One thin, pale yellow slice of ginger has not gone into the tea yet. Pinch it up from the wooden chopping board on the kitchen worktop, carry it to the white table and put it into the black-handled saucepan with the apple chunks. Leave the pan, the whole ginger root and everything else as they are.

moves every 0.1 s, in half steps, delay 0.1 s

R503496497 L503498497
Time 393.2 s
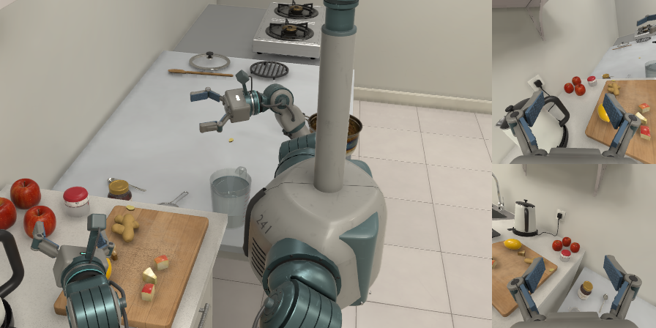C532 R477665567404506472472468591096e574726569 L432663446459508591585541535096e483720355

R495502503498502499500
R483508514494506498500
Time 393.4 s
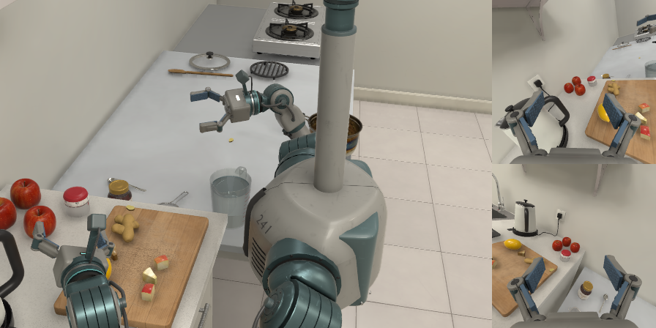C532 R477665567404506472472469591096e574726570 L432663446459508591585541535096e483720355

R469518526491510495500
R454526535488514492500
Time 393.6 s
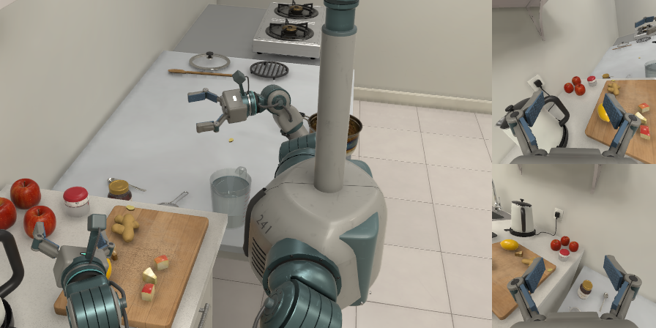C532 R474667569403507475474472592096e574726570 L433663446459508591585541535096e483720355

R442534537486518488500
R432540536483522483492 L501496498
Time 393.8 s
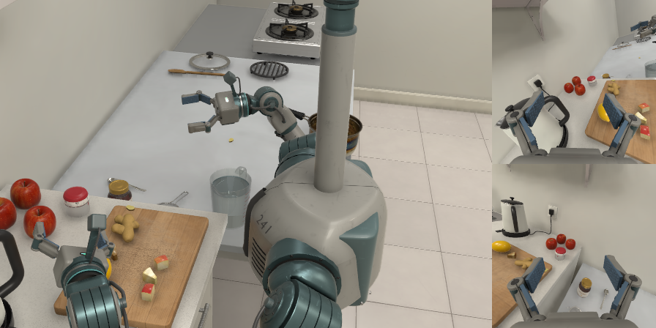C532 R468670574403509480478477595096e573725571 L433663446459508591585541535096e483720355

R428544525484524479500
R431546509485524477487
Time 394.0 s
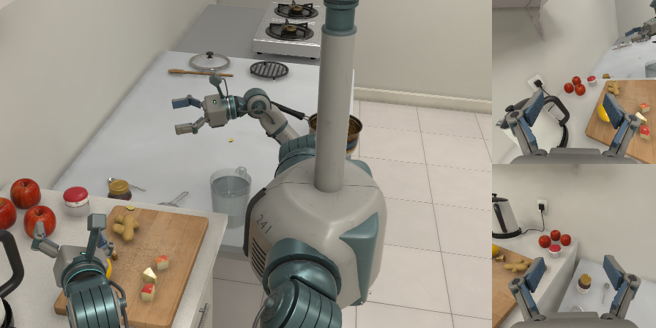C532 R461675578402515486484485598091e572723575 L432663446459508591585541535096e483720355

R437544491487522475500
R444540476488522474493
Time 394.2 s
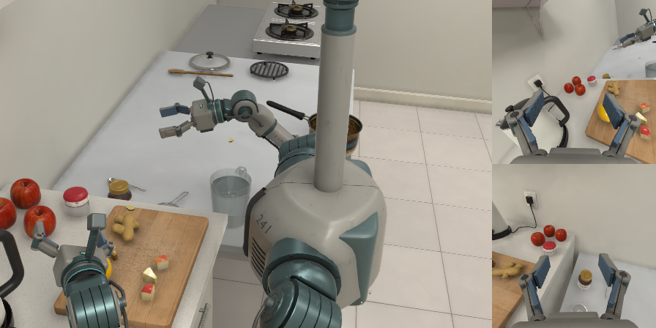C532 R453680578403523493491491599082e568719579 L432663446459508591585541535096e483720355

R453536465488522471500
R463534457489520470494
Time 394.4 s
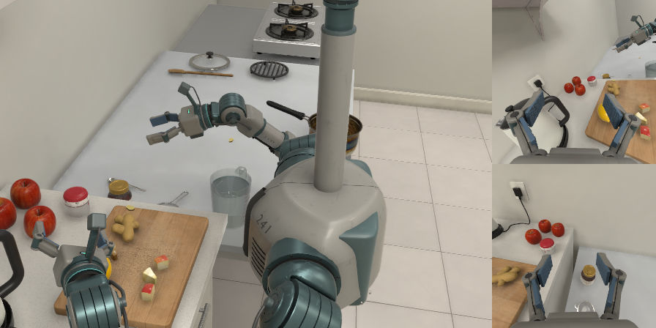C532 R447685575405532499498496600075e563716584 L432663446459508591585541535096e483720355

R472530452491520471500
R478528452491518471493e436416553
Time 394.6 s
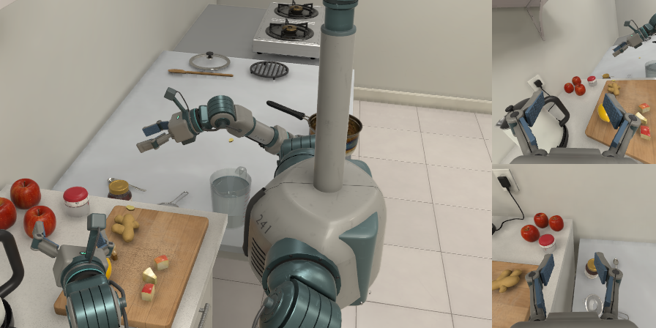C532 R443689571410543504505500600070e557711589 L432663446459508591585541535096e483720355

R482524453492516472500e436402550
R488522458494514474500e438408539
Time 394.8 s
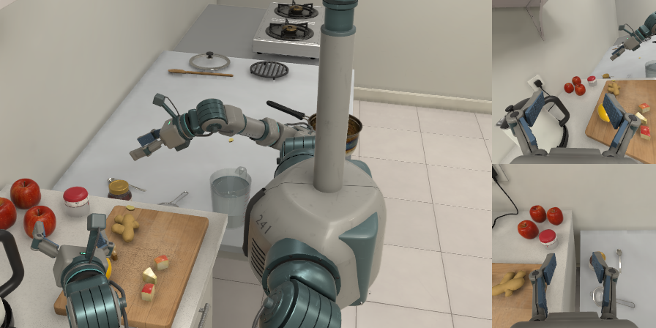C532 R440692566415552509512502599063e550702594 L432663446459508591585541535096e483720355

R494520464492514475494e435436521
R496522465492516475500e422486502
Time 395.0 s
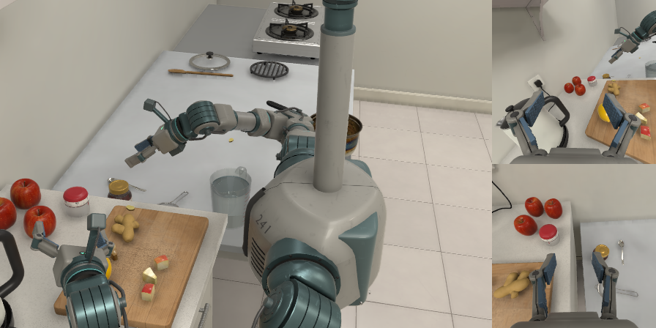C532 R438695562421560512518503598061e543692599 L432663446459508591585541535096e483720355

R496524462492514472493
R494524458492514469500
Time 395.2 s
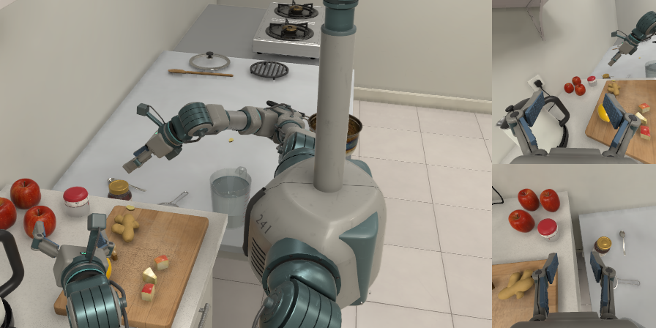C532 R438698558428567515524504597055e536690599 L433663446459508591584541535096e483720355

R494524455492514469494
R497526458492514469500e409526461
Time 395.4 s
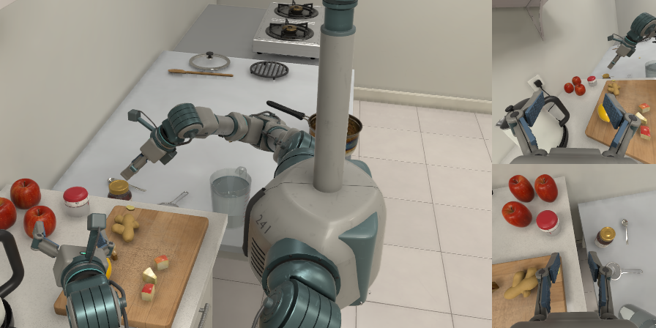C532 R437701554437576516530504595047e525695596 L432663446459508591585541535096e483720355

R500528460492514469500e424506469
R500524466495514472500e439494476
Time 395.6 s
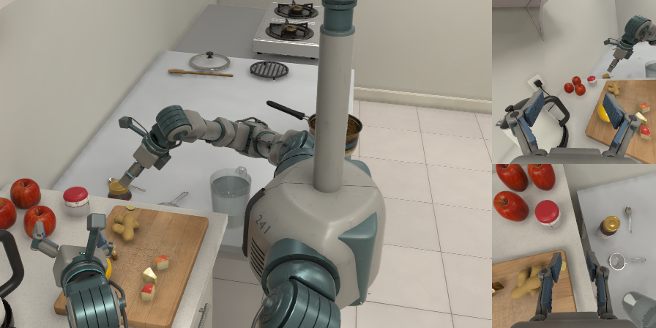C532 R436704550447583517535503594044e515698592 L432663446459508591585541535096e483720355

R502520473495512475500e452488482
R503520479496508483500e471486491
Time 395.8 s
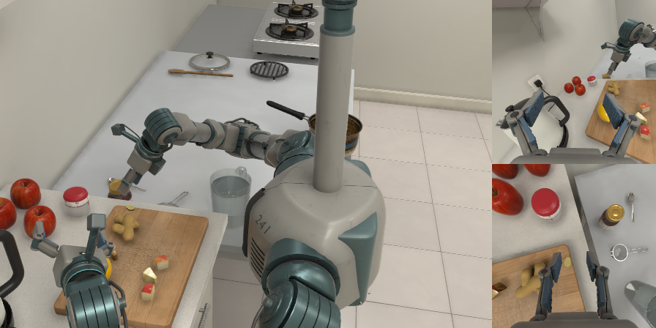C532 R436707546456588518540501592044e508697589 L432663446459508591585541535096e483720355

R502522483498504490500e484488497
R502518486498502496500e493492499
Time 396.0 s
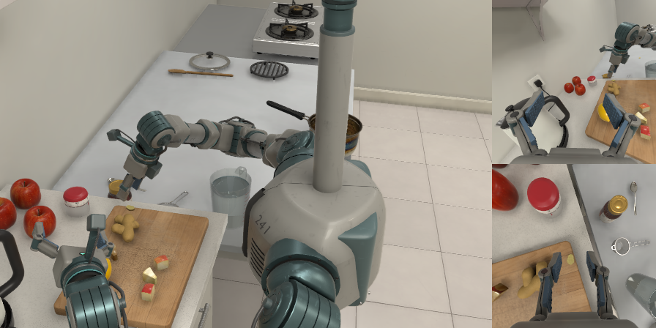C532 R436710544462591518543500590044e505696588 L432663446459508591585541535096e483720355

R502514489e497492500
R502508491e499494502
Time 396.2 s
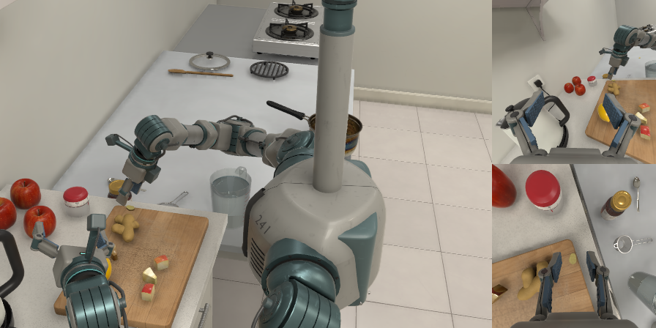C532 R436712543463591518543500590044e504695588 L432663446459508591585541535096e483720355

hold
hold
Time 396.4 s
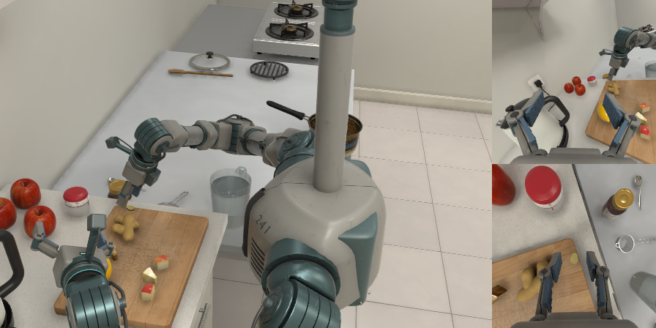C532 R436713542463591518543500590044e504694588 L432663446459508591585541535096e483720355

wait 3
R503494500
hold
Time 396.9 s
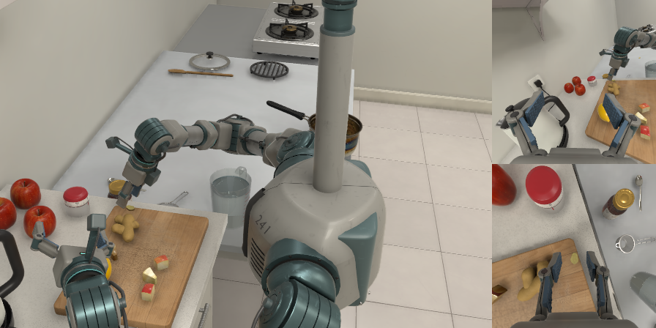C532 R436713542463591518543500590044e504694589 L432663446459508591585541535096e483720355

hold
hold
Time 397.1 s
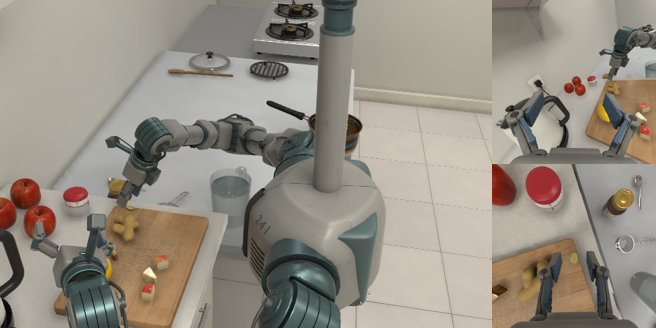C532 R436712542463591518543500590044e504694589 L432663446459508591585541535096e483720355

R503498497500500500494
R503502497501500498500
R501506498503500497490e494492500
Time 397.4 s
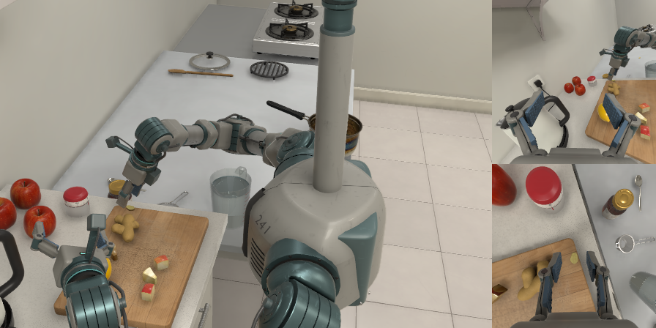C532 R436712542463591518543500590044e504694589 L432663446459508591585541535096e483720355

R501508498e499486504
R503508500500502500497e502488504
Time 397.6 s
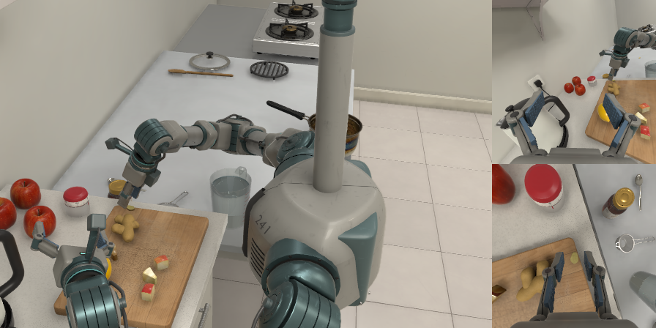C532 R436713542464592518543499590034e504693589 L432663446459508591585541535096e483720355

R503508500e503490505
R503510500500500500500e502492504
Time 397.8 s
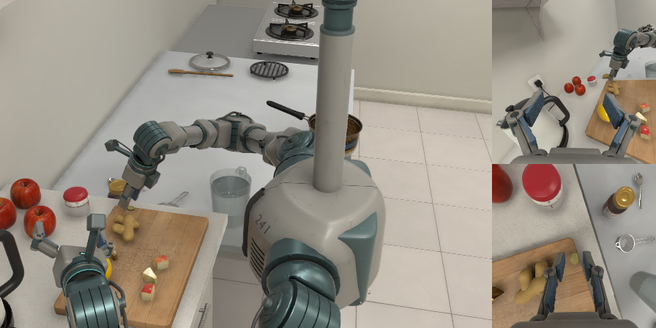C532 R436715542464592519544498590031e504692589 L432663446459508591585541535096e483720355

R501508498e502492504
R501508498e502494501
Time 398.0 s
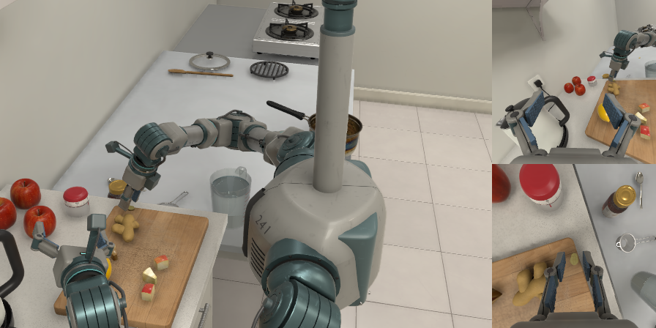C532 R436716542464592519544498590031e505691590 L432663446459508591585541535096e483720355

R503508500
R503508500
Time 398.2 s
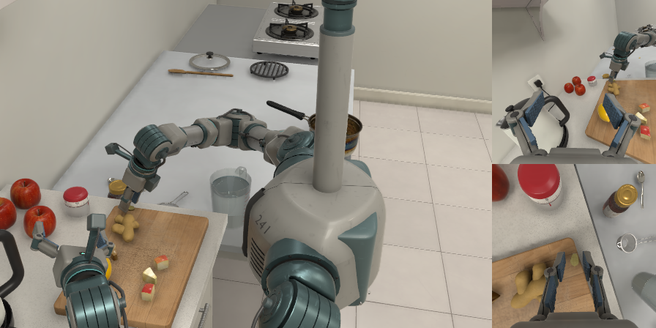C532 R436717542464592519544498590031e505690590 L432663446459508591585541535096e483720355

R501508498
R501496498
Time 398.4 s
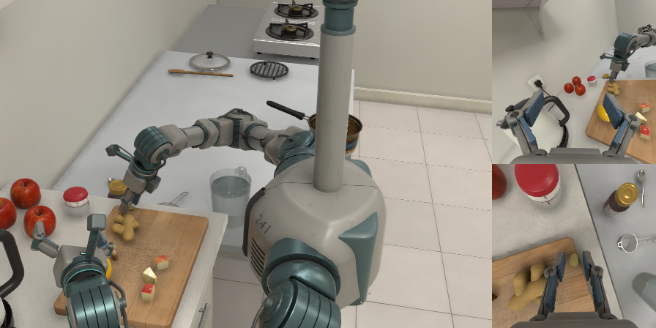C532 R436718542464592519544499590031e506690590 L433663446459508591585541535096e483720355

hold
hold
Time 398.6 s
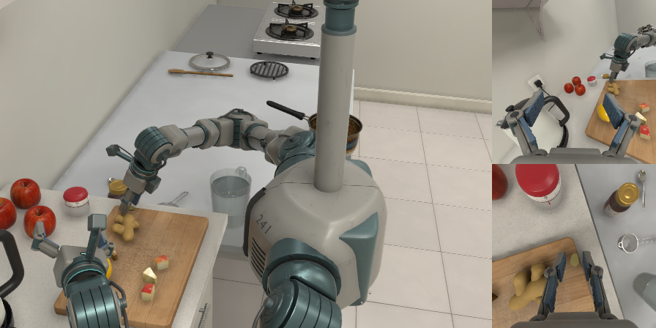C532 R436718542464592519544499590031e506690590 L433663446459508591585541535096e483720355

hold
hold
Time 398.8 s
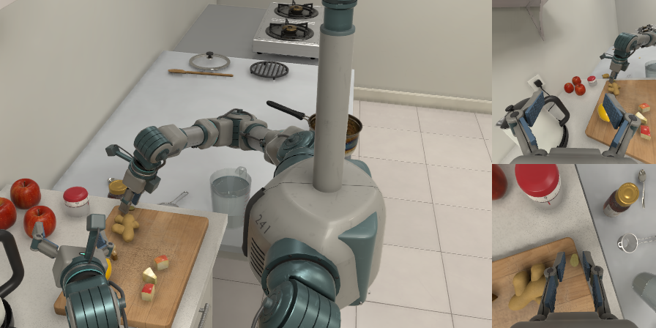C532 R436718542465592519544499590031e505690590 L432663446459508591585541535096e483720355

hold
R501498498502500501491
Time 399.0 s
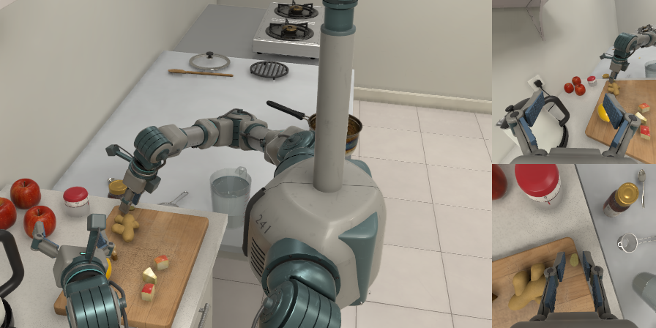C532 R436718542465592519544498590031e505690590 L432663446459508591585541535096e483720355

R501496498
hold
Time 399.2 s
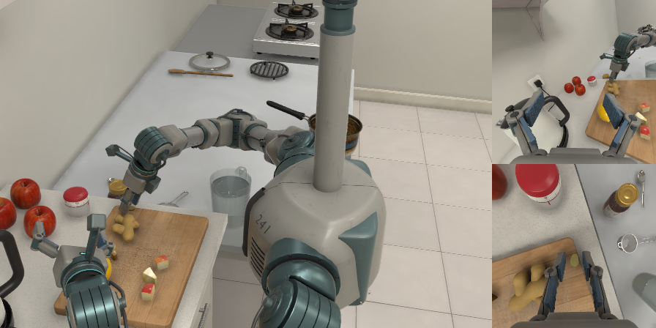C532 R436718542464591519544498590026e505690590 L432663446459508591585541535096e483720355

hold
R503496500500500500491
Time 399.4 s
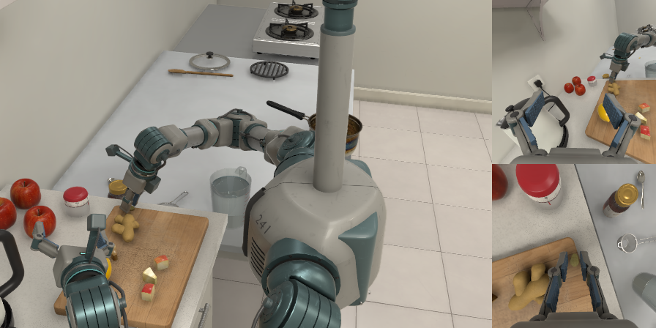C532 R436718542464591519544498590022e505690590 L432663446459508591585541535096e483720355

hold
hold
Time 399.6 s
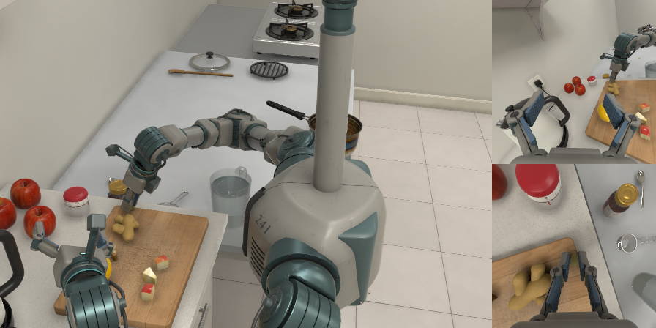C532 R436718542464591519544498590016e505690590 L432663446459508591585541535096e483720355

hold
R501498498500500500497
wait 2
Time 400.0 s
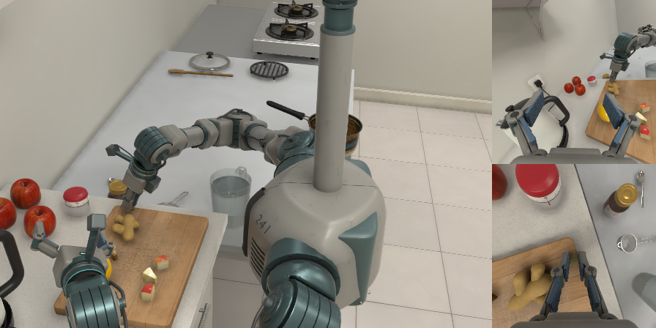C532 R436718542464591519544498590015e505690590 L432663446459508591585541535096e483720355

R503486500
R503472500
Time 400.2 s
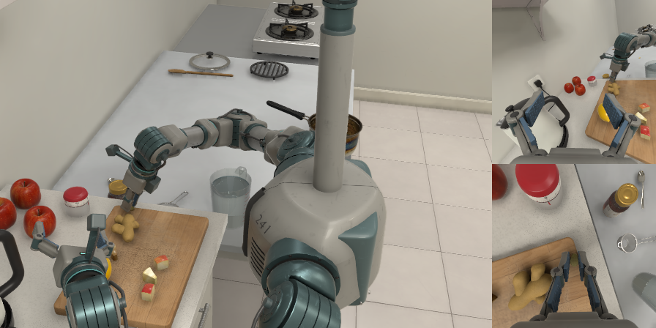C532 R436718542464591519544498590015e505690590 L432663446459508591585541535096e483720355

R506452502e492478503
R510438506e495458509
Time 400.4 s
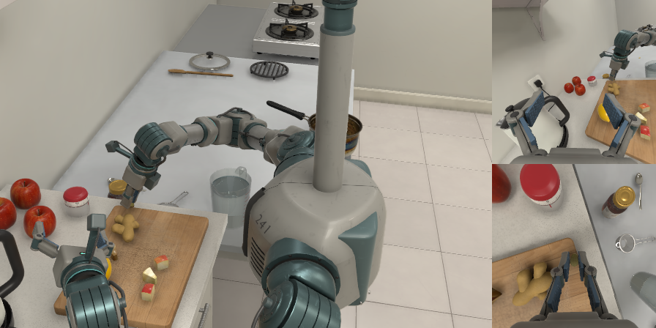C532 R436714542464591519544498590015e505689590 L432663446459508591585541535096e483720355

R518432518e510438519
R528436526e523444522
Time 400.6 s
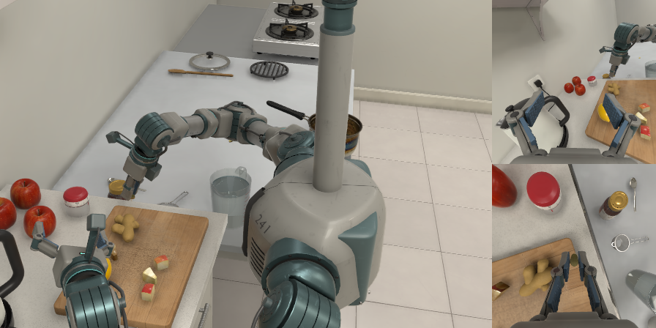C532 R437707543464591519544498590015e504685591 L432663446459508591585541535096e483720355

R531454529e530466520
R526472525
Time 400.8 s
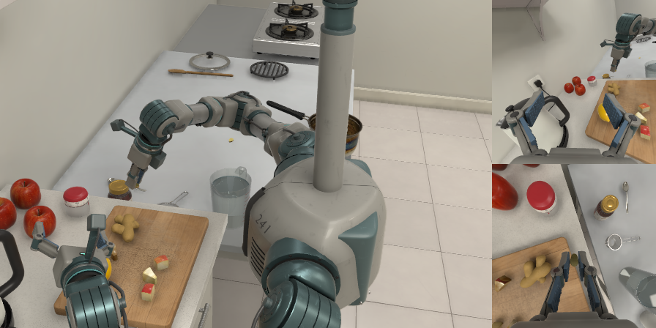C532 R441701546464591519543498590015e507678594 L432663446459508591585541535096e483720355

R517486514
hold
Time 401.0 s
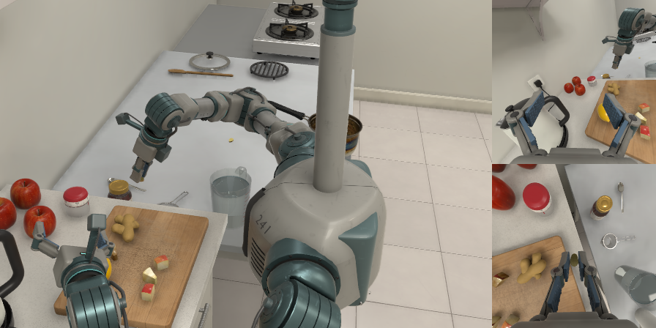C532 R443699549464591519544498590015e511676596 L432663446459508591585541535096e483720355

hold
hold
hold
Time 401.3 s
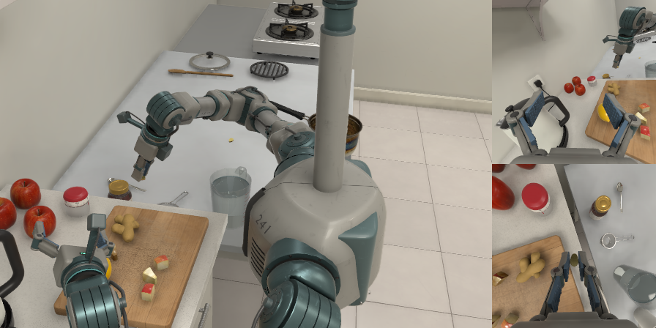C532 R443699549464591519543498590015e512676596 L432663446459508591585541535096e483720355

hold
B495498498
B485496493
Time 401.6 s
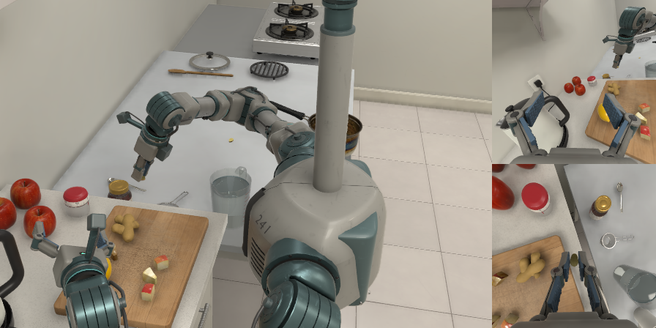C532 R443699549464591519544498590015e511676596 L432663446459508591585541535096e483720355

B474492488
B464489484
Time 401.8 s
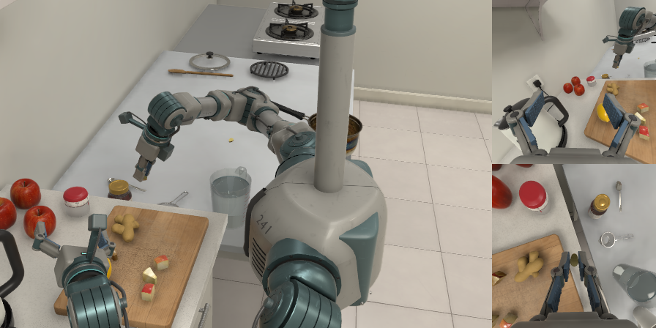C532 R446699550465592520544498590015e515676597 L434664447460508591585540534096e485720356

B455487481
B447485477
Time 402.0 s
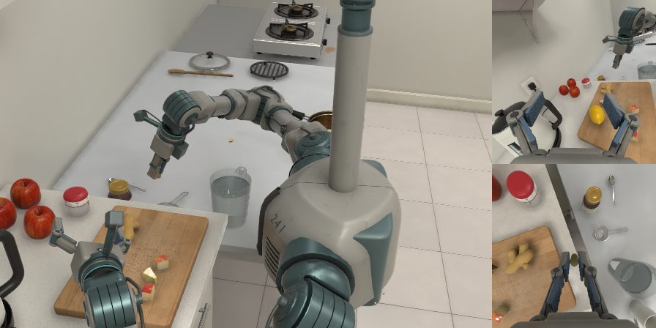C532 R456699553465591521546498589015e526676599 L442663450462508592586540532096e490720359

B441484474
B437483472
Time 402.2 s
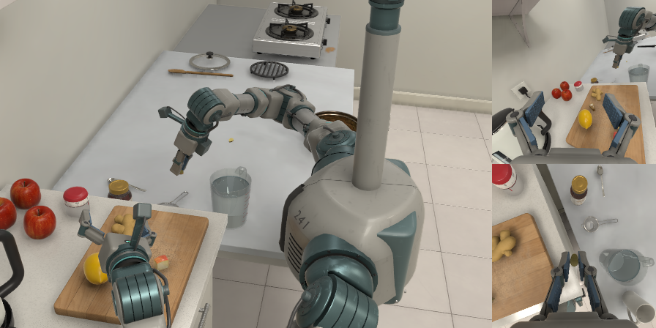C532 R471699559466591522549498587015e542676602 L453663456465508593587540529096e498720363

B435483471
B435483471
